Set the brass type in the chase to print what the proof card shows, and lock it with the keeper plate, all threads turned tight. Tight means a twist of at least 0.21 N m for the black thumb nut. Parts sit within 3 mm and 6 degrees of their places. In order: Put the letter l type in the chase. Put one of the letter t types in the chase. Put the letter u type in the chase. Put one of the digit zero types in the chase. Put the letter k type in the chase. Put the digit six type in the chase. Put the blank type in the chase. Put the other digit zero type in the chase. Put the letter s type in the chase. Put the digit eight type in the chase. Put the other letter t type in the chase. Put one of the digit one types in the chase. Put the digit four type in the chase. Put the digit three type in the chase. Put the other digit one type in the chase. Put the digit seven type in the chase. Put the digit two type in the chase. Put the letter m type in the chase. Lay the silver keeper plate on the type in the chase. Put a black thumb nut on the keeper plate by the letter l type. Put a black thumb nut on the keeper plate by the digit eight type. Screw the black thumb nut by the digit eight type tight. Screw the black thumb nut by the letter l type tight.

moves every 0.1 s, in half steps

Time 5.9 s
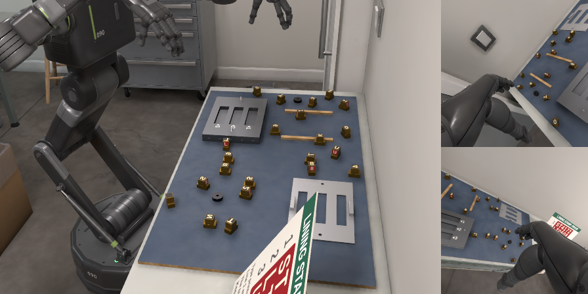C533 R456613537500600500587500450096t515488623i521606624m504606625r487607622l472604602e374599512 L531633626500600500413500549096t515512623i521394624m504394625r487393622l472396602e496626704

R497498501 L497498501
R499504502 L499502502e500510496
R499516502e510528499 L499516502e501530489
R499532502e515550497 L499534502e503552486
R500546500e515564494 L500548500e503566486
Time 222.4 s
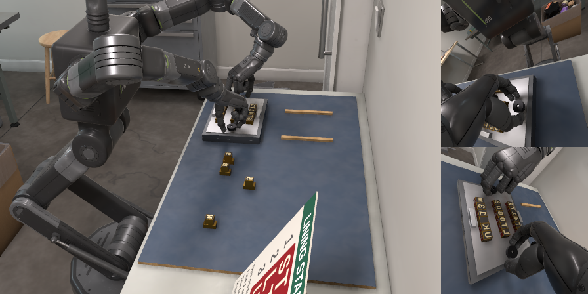C533 R498685557500600499578501562033t515523624i524571626m506571625r490540566l479539560e440600485 L507684603500600500592500539033t515477624i524429625m507429626r490460566l479461560e492622673

R500498500500444500500e504578455 L497498501497446501500
R498500499500438500500e511602454 L497498501499440502500
R498498499500432500500e517610464 L500496500500434500500
R497498501500428500500e524604481 L499498502500430500500
R497498501500414500500e540594506 L496498503500414500500
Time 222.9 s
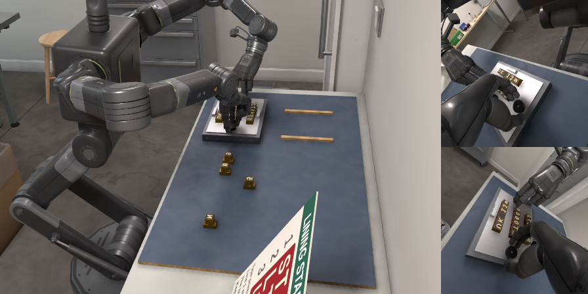C533 R498685557500600499532501595033t515523624i524571626m506571625r490540566l479539560e444624475 L507684603500600500556500583033t515477624i524429625m507429626r490460566l479461560e487620686

R497498501500398500500 L496498503500398500500
R499498502502396501500 L497496501498400499500
R499498502501406498500 L497498501498410499500e456412497
R499498502501420498500 L498498499500420500500
R498500499498438499500e540500544 L498496499500438500500e464394441
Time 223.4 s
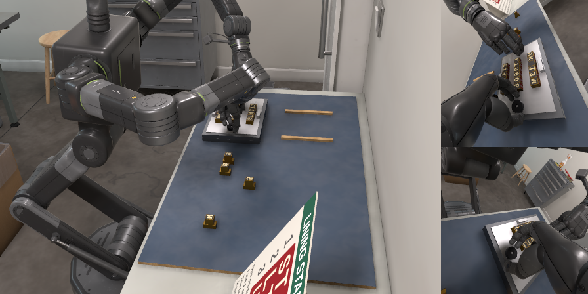C533 R498684557500600501450499587033t515523624i524571626m506571625r490540566l479539560e458636486 L507685604499600500475500597033t515477624i524429625m507429626r490460566l479461560e475600690

R498498499498456499500 L498496499501454498500e476434455
R500498500498464499500 L497498501500462500500e487468477
R499498502499464502500 L497498501500464500500e495486488
R499498502499464502500 L497498501500464500500e499496493
R499498502498462499500e520490531 L498498499500462500500e508512507
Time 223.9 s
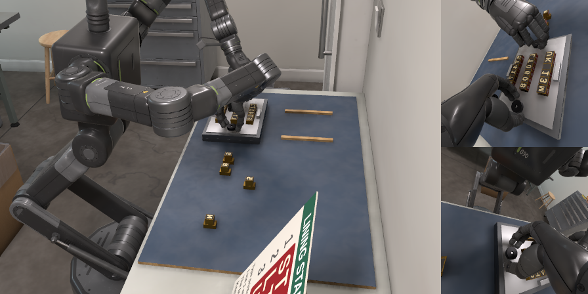C533 R499684557499600501422499562033t515523624i524571626m506571625r490540566l479539560e464636494 L507685604500600500442500582033t515477624i524429625m507429626r490460566l479461560e471590683

R497498501499446497500 L498498499500444500500e523540520
R497498501498426499500 L498498499500424500500e538558514
R499500502498412499500e532482563 L500498500500410500500e544548483
R499498502500398500500e527446572 L500498500500398500500
R498496499500398500500t500504500i500495500m500495500e517430569 L499496497501398498500t500495500i500504500m499506499
